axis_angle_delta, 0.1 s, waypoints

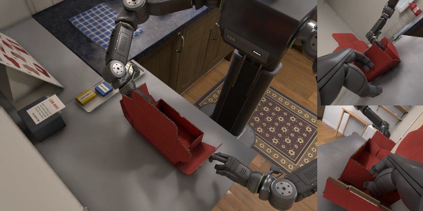R 512 -113 35, -19 27 -95, 5 96 26, 0, tips 12 34 104, 20 43 106, 1 43 104, -8 36 47, -18 35 43. L 511 202 56, 10 -61 -79, -13 78 -62, 43, tips 13 -12 104, 20 -68 105, 5 -67 105, -8 -34 55, -18 -33 50. Base. Camera 886 275 841, -42 -39 -82, -70 71 2

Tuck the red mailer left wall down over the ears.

right position: 0.0 0.0 -0.5; rotation: 0.54 -0.62 -0.58 0.2; thumb: 0.4 2.8 -1.5; index: -0.6 -2.1 -1.2; middle: 0.3 -1.2 -0.7; ring: 0.0 -0.1 0.0; little: 0.0 -0.1 0.1
left position: 0.2 -5.5 2.4; rotation: -0.01 0.02 -1.00 3.0; gripper: 4.6; thumb: 0.0 0.2 0.0; index: 0.0 0.0 0.0; middle: 0.1 -0.3 0.0; ring: 0.0 0.0 0.0; little: 0.0 0.0 0.0
base: 0.0 0.0 -0.1
